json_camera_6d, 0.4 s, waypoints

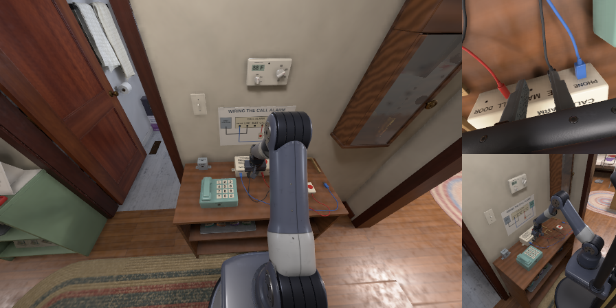R 126 116 899, -1 57 82, -100 3 -3, 32. Base. Head -3 44. Camera 787, 0 -72 -69
{"arm": {"position": [0.126, 0.116, 0.899], "rotation": [0.046, 0.824, -0.564, -0.999, 0.033, -0.033], "gripper": 0.032}, "base": [0.000, 0.000, 0.000], "head": [-0.051, 0.766]}

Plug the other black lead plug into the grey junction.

{"arm": {"position": [0.269, 0.126, 0.889], "rotation": [0.020, 0.824, -0.566, -1.000, 0.013, -0.017], "gripper": 0.032}, "base": [0.000, 0.000, 0.000], "head": [-0.051, 0.766]}
